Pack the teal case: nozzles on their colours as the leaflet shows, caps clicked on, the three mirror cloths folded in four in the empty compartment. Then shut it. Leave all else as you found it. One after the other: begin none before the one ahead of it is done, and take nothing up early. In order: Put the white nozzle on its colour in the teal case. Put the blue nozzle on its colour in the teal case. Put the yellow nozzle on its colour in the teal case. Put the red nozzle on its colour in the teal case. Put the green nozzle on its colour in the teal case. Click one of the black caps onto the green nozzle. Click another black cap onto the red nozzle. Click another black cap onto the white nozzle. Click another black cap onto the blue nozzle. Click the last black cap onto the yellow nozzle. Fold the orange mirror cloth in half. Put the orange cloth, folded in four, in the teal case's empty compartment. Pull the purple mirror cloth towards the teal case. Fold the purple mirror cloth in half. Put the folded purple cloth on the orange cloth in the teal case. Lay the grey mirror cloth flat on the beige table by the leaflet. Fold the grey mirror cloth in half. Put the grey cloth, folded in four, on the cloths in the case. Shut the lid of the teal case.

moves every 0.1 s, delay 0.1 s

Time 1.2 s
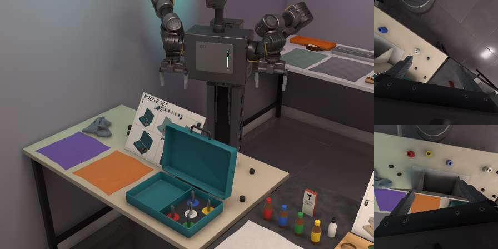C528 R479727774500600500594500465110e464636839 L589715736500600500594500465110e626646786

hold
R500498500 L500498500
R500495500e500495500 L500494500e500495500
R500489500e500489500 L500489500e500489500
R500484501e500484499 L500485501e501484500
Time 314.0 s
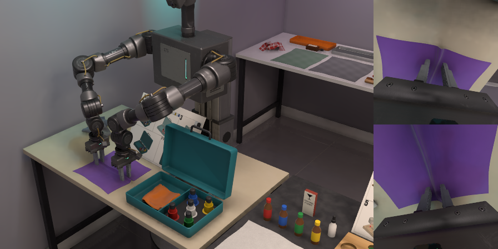C528 R387806731500600500432500427023e371703779 L422806697500600500431500427030e464703670

R499503500
R500503500500500500494 L501502500501500500495
hold
R499502500500500500494 L500503499500500500493
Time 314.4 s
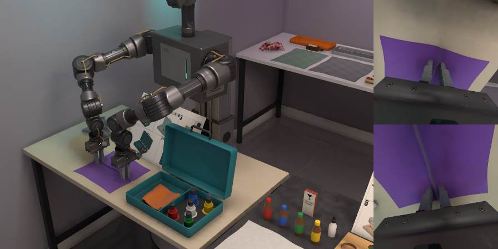C528 R387806731500600500432500427017e371703779 L422806698500600500431500427017e464703669

hold
R499502500500501500494 L500502500500500500495
R500502500500501500494 L500502500500500500495
hold
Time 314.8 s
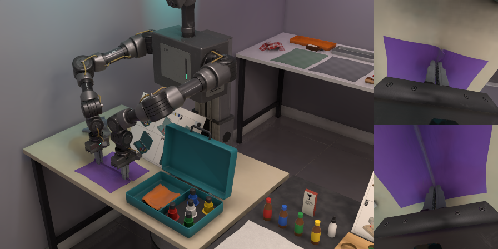C528 R387806731500600500431500427003e371703779 L422806698500600500431500427003e464703669

R499503500 L501503499
hold
R500502500
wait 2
R500503500 L500502500
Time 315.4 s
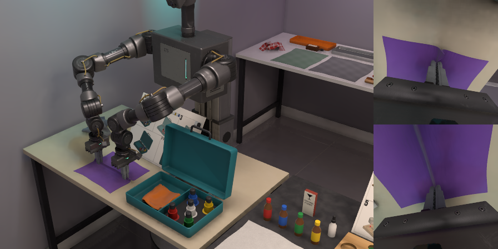C528 R387806731500600500431500428003e371703779 L422806698500600500431500427003e464703669

hold
R499502500
hold
L501503499
hold
R500503500
L500502500
hold
R500502500 L500503499
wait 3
L501502500
R500503500
hold
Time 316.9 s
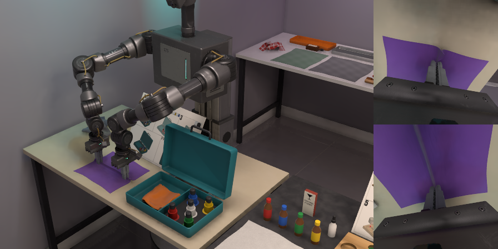C528 R387806731500600500431500428003e371703779 L422806698500600500431500427003e464703669

L500503499
R500502500
hold
hold
R500503500
L500502499
hold
R500502500
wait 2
L501503500
R499503500
hold
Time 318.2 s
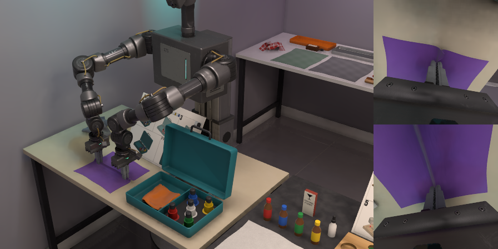C528 R387806731500600500431500428003e371703779 L422806698500600500431500427003e464703669

L500502499
R500502500
L500503499
hold
hold
R500503500
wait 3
R500502500
L500502500
hold
hold
R500503500
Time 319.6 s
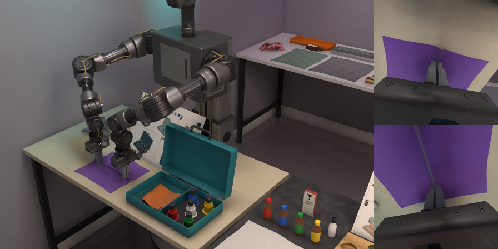C528 R387806731500600500431500428003e371703779 L422806698500600500431500427003e464703669

hold
R500502500
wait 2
R500498500 L501498500
R500493501500499500500 L502493500
R501487501 L502487501
R502482502 L503483503
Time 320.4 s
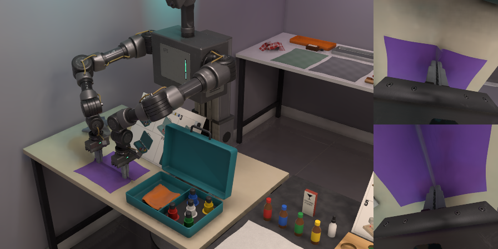C528 R387803731500600500432500427003e370701779 L422803698500600500431500427003e465701668

R502480503 L503480503
R503479503501500500500 L504479503500500499500
R503479504 L504480504
R504480505 L505480505
